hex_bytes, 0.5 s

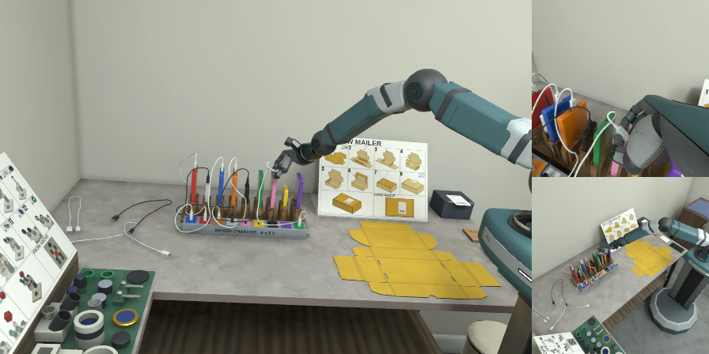R 74 528 1363, -54 84 -1, -7 -4 100, 1, tips 18 35 107, 18 59 108, 7 44 68. Base. Camera 707, 4 37 93, 100 -10 0

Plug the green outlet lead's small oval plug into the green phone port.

8798008F78288007D1FFF800800800800800800800800800800800800
